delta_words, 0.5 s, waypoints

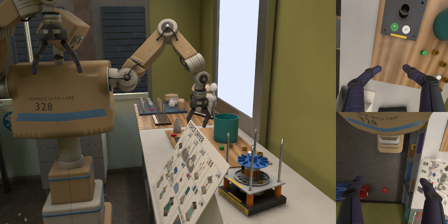R -379 101 975, 0 100 0, 99 0 17, 126, tips 0 -74 146, 0 74 147. L 137 415 1302, -4 100 7, 92 1 40, 48, tips 0 33 146, 0 -32 146. Base. Camera 576, 0 26 97, 100 2 0

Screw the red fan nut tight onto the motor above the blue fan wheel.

R right 0 L left 72 down 51 away 177 tipaway 14 cw 8 tipleft 4i500500500 B500500500
